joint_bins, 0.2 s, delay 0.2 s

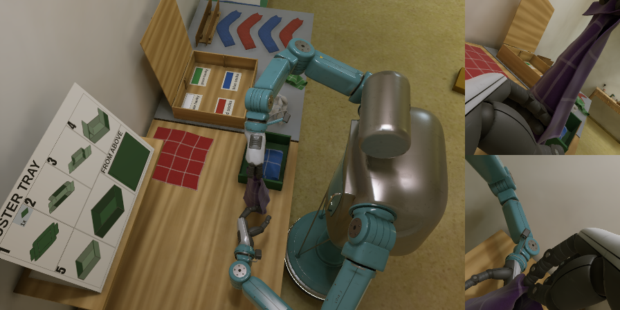R joints 113 14 -82 92 117 -53 -18, 420 119 330, -2 20 -98, -8 98 20, 0, tips 17 45 123, 28 53 125, 4 47 123. L joints 29 65 -39 106 147 -56 -12, 371 169 154, -57 -80 -21, -82 58 0, 26, tips 15 -26 124, 21 -67 125, 4 -67 125. Torso joints 252. Base. Camera 358 618 1256, 13 -50 -85, -97 -25 0

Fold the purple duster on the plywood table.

128 128 128 128 128 128 128 0 128 128 128 128 128 128 128 128 128 128 128 128 128 128 128 128 67 128 128 128 128 128 128 128 128 128 128 128 128 128
